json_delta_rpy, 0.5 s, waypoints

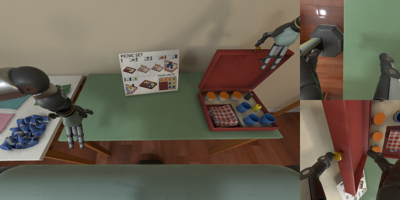R 658 -578 359, 38 -1 -92, -92 2 -38, 74, tips 0 -46 144, 23 102 129, 0 45 147, -23 103 129. L 337 322 153, -1 1 -100, 100 0 -1, 126, tips 0 76 144, 23 -103 129, 0 -74 146, -23 -103 129. Base. Head 0 54. Camera 127 -1 670, 58 0 -81, 0 -100 0

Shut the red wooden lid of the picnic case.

{"right": {"position": {"x": -22.8, "y": 0.3, "z": 6.8}, "rotation": {"roll": 0.1, "pitch": 4.2, "yaw": 0.2}, "thumb": {"thumb_x": 0.0, "thumb_y": 1.1, "thumb_z": 1.0}, "index": {"index_x": 0.0, "index_y": 0.3, "index_z": -0.3}, "middle": {"middle_x": 0.0, "middle_y": 0.4, "middle_z": 0.0}, "ring": {"ring_x": 0.0, "ring_y": -0.2, "ring_z": -0.4}}, "left": {"position": {"x": 0.2, "y": 0.0, "z": 0.1}, "rotation": {"roll": -0.4, "pitch": 0.1, "yaw": 0.5}, "thumb": {"thumb_x": 0.0, "thumb_y": -0.1, "thumb_z": 0.1}, "index": {"index_x": 0.0, "index_y": 1.0, "index_z": 0.9}, "middle": {"middle_x": 0.0, "middle_y": 0.1, "middle_z": 0.1}, "ring": {"ring_x": 0.0, "ring_y": 0.5, "ring_z": 0.1}}, "base": {"forward": -0.2, "left": -0.5, "turn_left": 0.0}}
